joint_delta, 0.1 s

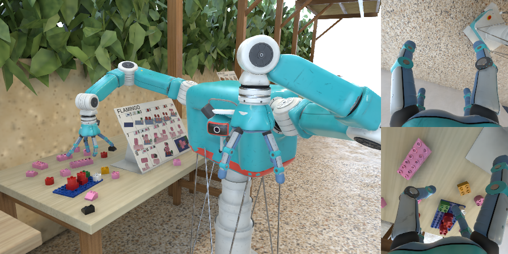R joints 100 75 -106 96 106 -69 -61, 491 -373 87, -1 -1 -100, -11 99 -1, 48, tips 0 -31 123, 96 0 109, 0 31 123, -93 0 111. L joints 65 87 -29 103 -76 115 -53, 403 432 274, 0 0 -100, 0 -100 0, 126, tips 0 73 123, 73 0 123, 0 -73 123, -73 0 123. Torso joints 322. Base. Camera 812 801 482, -56 -79 -24, -82 58 1

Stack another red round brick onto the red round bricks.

R490580489546483507454501t500500500i500500500m500500500r497500497 B500500500
